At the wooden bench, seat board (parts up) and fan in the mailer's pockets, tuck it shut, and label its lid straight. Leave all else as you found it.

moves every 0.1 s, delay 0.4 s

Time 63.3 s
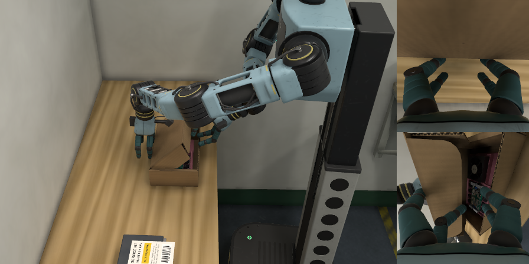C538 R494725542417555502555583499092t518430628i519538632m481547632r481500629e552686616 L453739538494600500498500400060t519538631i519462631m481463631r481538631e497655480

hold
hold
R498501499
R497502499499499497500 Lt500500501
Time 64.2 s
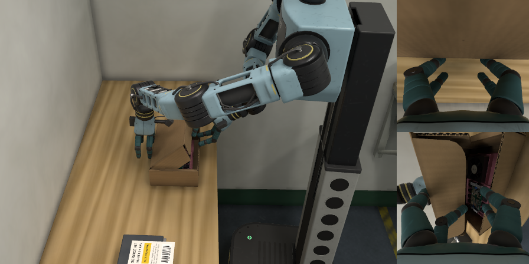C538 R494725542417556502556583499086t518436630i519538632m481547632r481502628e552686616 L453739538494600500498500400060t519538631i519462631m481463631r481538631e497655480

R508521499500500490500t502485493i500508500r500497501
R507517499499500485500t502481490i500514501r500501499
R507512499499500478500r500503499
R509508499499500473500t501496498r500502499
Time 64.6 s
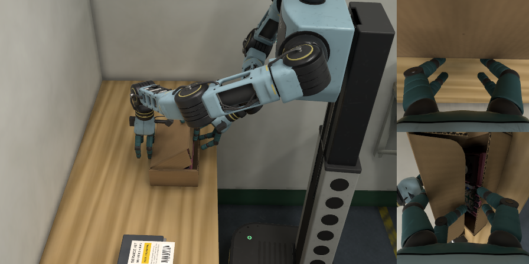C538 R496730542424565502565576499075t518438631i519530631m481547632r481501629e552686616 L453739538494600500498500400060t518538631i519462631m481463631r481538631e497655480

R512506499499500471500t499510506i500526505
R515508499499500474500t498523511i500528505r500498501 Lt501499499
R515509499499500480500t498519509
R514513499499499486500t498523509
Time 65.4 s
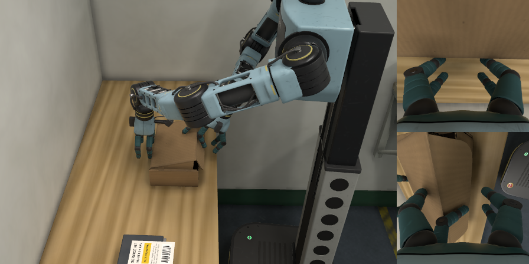C538 R502737542456590501590544498093t518431628i519540631m481547632r481504627e549686614 L453740538494600500498500400060t519537631i519462631m481463631r481538631e497655480

R499497500500500500500t502494497
Rt502495498
Rt502497499
Rt500500501
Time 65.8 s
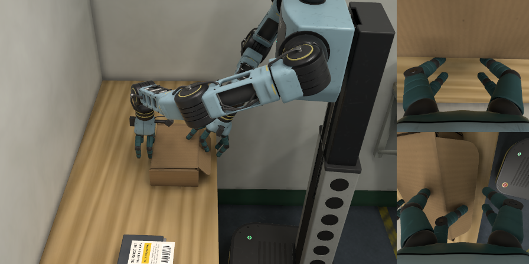C538 R505741541461592501592539499093t518433629i519542631m481547632r481503627e550686613 L453739538494600500498500400059t519537631i519462631m481463631r481538631e497655480

Rt499503502
hold
R502500499500500499500
R503501500500500498500t499501500
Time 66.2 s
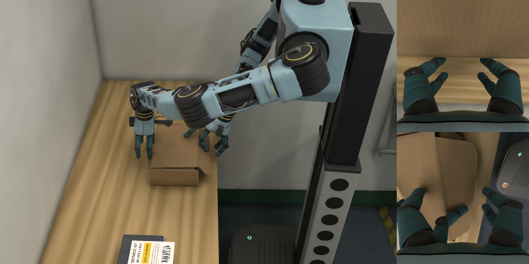C538 R504741542461592501592539499099t520427626i519542631m481547632r481503627e550686613 L453740538494600500498500400060t518538631i519462631m481463631r481538631e497655480

R504504500t499502500
R504509500t499503500
R503511500500500499500t499505501
R502510500t499507502
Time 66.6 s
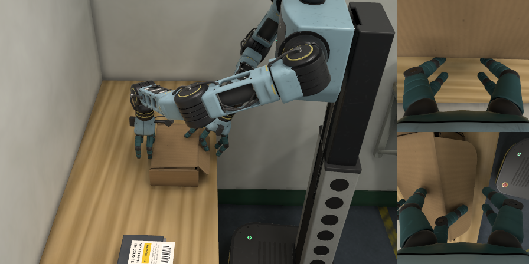C538 R504740542461592501592539499096t519429628i519542631m481547632r481502628e550686614 L453739538494600500498500400060t518538631i519462631m481463631r481538631e497655480

Rt499511505
R501506500t500515507
R501505500t501519509
R501503500t501520509
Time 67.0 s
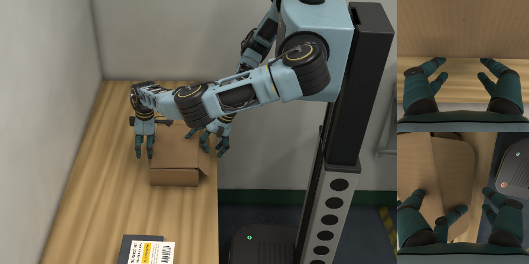C538 R505742542462592501592538499099t518427626i519542631m481547632r481502628e550686613 L453739538494600500498500400060t518538631i519462631m481463631r481538631e497655480

R501497500t501523509 Lt501500499
R501485500t501526508
R502476500t501525506
R503473500t500516502
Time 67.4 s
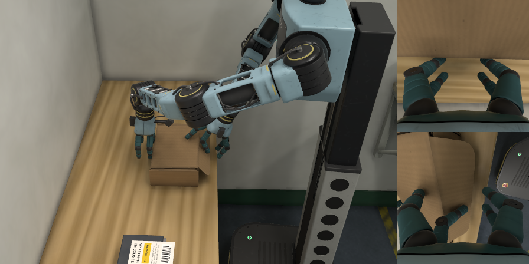C538 R505742542460592501592540499098t518427627i519542631m481547632r481503627e551687613 L453739538494600500498500400060t518538631i519462631m481463631r481538631e497655480

R502477500t499499496
R501485500t499485495
Rt499478493 Lt499500501
Rt500487497
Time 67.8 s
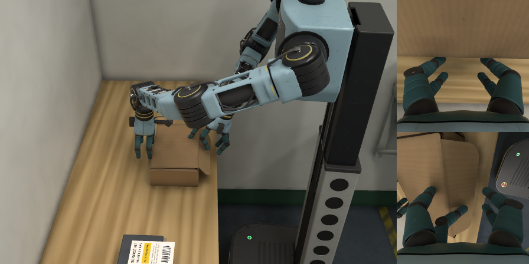C538 R505737542462592501592538499077t519449634i519542631m481547632r481502628e550686614 L453740538494600500498500400060t519538631i519462631m481463631r481538631e497655480

Rt500497500
Rt500504503
R502499500t500512503i500496500m500498499r500487503
R506497500500500501500t500517502i500488500m500490499r500475503
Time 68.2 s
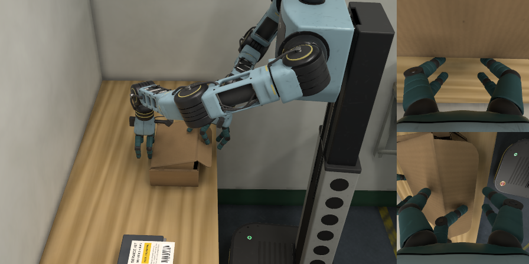C538 R505733542463593501593537499093t518433628i519542631m481547632r481502628e548685614 L453739538494600500498500400060t519538631i519462631m481463631r481538631e497655480

R511494500500500503500
R518492500500500508500t500512500i500488500m500489500
R523491500500501514500t500512500i500489500m500488500
R526491500500501521500t500512500i500495500m500488500
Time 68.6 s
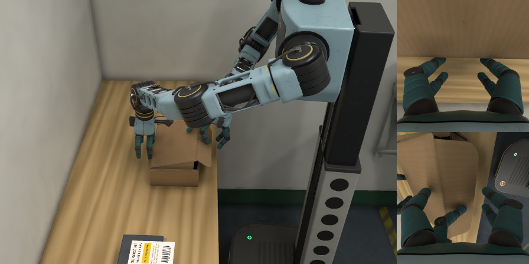C538 R505733542463593500593537499089t518436630i519542631m481546632r481500628e548685614 L453739538494600500498500400060t518538631i519462631m481463631r481538631e497655480

R526492500500501526500t500512500i500495500m500489500
R525493500500500528500t500512500m500495500
R524494500500500529500t500512500m500496500
R522496500500500530500m500499500
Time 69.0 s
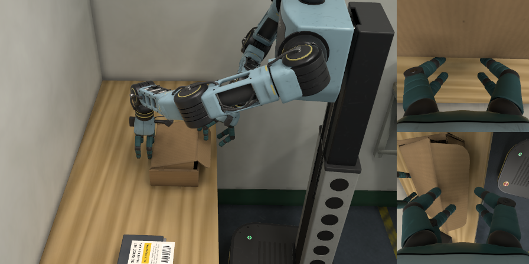C538 R510730542454589501589546498054t518456631i519526631m481532631r481478631e551686615 L453740538494600500498500400060t518538631i519462631m481463631r481538631e497655480

R518500500500500530500t500510497i500483494m500482494r500517495
R511508499500500530500t500504500i500500499m500499500r500500501
R503515499500500530500t500508498i500491497m500490497r500509497
R496522499500500530500t500500501i500508502m500507502r500492502
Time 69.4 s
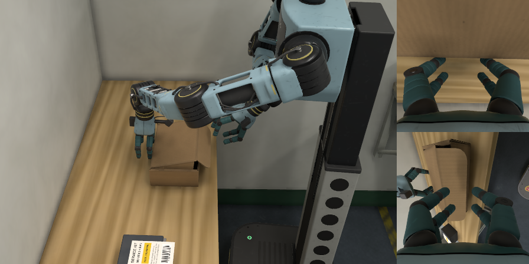C538 R517728542432573501573568498038t518469631i519523631m481525631r481477631e556687617 L453739538494600500498500400060t518538631i519462631m481463631r481538631e497655480

R491526499500500530500t500499501
R489528499501499529500
R488527500501499527500
R490523500500499522500
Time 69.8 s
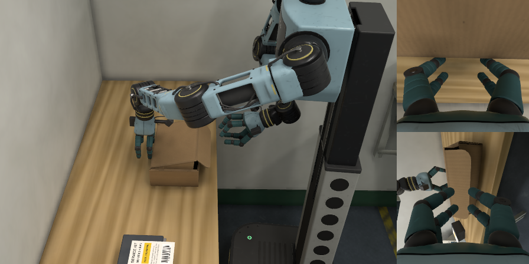C538 R520730542410543503543590498020t518479630i519516629m481516629r481484629e560689615 L453739538494600500498500400060t518538631i519462631m481463631r481538631e497655480

R493517500500500516500
R496510500500500509500
hold
hold
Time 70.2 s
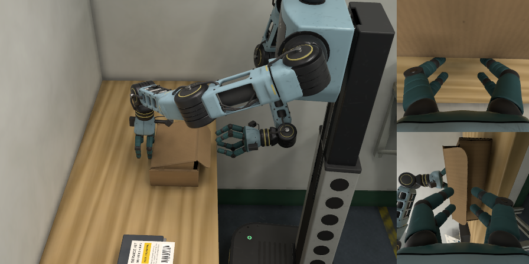C538 R516738542401511503511599499029t518477631i519523631m481522631r481477631e561692606 L453739538494600500498500400060t518538631i519462631m481463631r481538631e497655480

hold
hold
R497499500500500501500t500505500i500496500m500496500r500505500
R494497500500500502500
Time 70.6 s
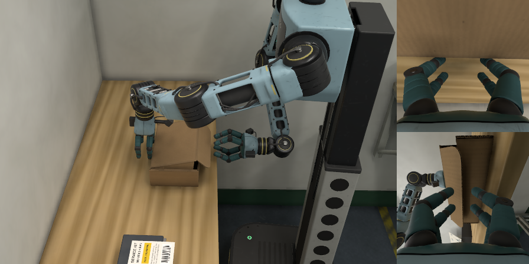C538 R514741542400500503500600499030t518477631i519523631m481522631r481477631e562693599 L453739538494600500498500400060t518538631i519462631m481463631r481538631e497655480

R488495500500500505500t500505500i500495500m500495500r500505500
R484494500500500506500t500503499i500495499m500496499r500505499
R484494500500500506500t500510497i500485495m500485495r500515495
R487494500500500505500t500504499i500495499m500495499r500505499
Rt500498501i500502501m500502501r500497501
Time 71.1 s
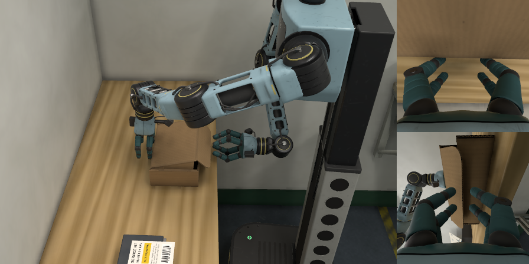C538 R513741542400499503499600499023t518481631i519520631m481519631r481481631e562693599 L453739538494600500498500400060t518538631i519462631m481463631r481538631e497655480

Rm500507503r500492503
Ri500505502m500505502r500493502
Rr500497501
hold
